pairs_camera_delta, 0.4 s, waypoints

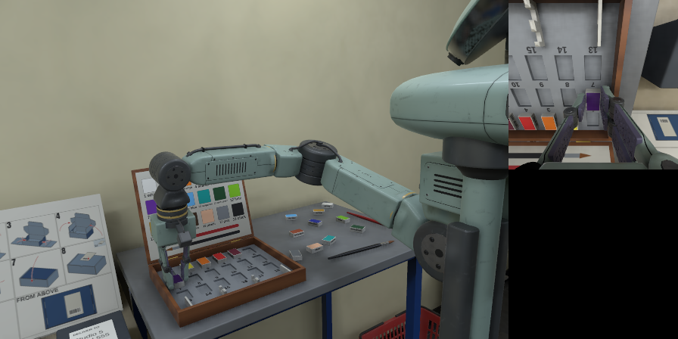R -174 236 793, -1 95 32, -87 15 -47, 24. Base. Camera 422, -6 -98 -20

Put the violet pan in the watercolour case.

position x=+1 y=+20 z=+4 rotation rx=-0.1 ry=+0.1 rz=-0.1 grip=-10 | base forward=+0 left=+0 turn_left=+0.0
